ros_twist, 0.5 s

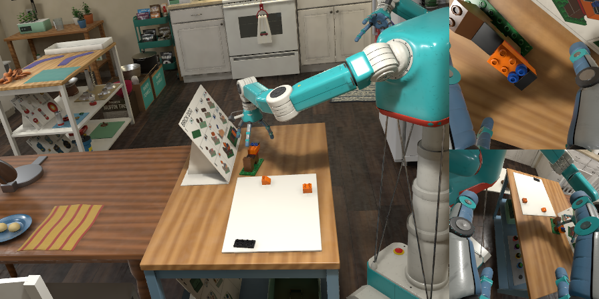R 327 -53 418, -31 82 -48, 94 20 -27, 126, tips 0 -73 123, 72 0 123, 0 72 123, -72 0 123. L 522 425 107, 1 -3 -100, 83 56 -1, 126, tips 0 72 123, 97 0 108, 0 -71 123, -96 0 109. Base. Camera -861 1404 912, 77 -46 -45, -57 -81 -14

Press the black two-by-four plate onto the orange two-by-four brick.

right_twist: {linear: {x: 0.000, y: 0.000, z: 0.000}, angular: {x: 0.00, y: 0.00, z: 0.00}}
right_gripper: {position: 0.126}
right_thumb: {thumb_x: 0.000, thumb_y: 0.000, thumb_z: 0.000}
right_index: {index_x: 0.000, index_y: 0.000, index_z: 0.000}
right_middle: {middle_x: 0.000, middle_y: 0.000, middle_z: 0.000}
right_ring: {ring_x: 0.000, ring_y: 0.000, ring_z: 0.000}
left_twist: {linear: {x: -0.034, y: 0.055, z: 0.008}, angular: {x: 0.00, y: 0.00, z: 0.00}}
left_gripper: {position: 0.106}
left_thumb: {thumb_x: 0.000, thumb_y: -0.027, thumb_z: 0.000}
left_index: {index_x: 0.000, index_y: 0.000, index_z: 0.000}
left_middle: {middle_x: 0.000, middle_y: 0.026, middle_z: 0.000}
left_ring: {ring_x: 0.000, ring_y: 0.000, ring_z: 0.000}
cmd_vel: {linear: {x: 0.000, y: 0.000}, angular: {z: 0.000}}
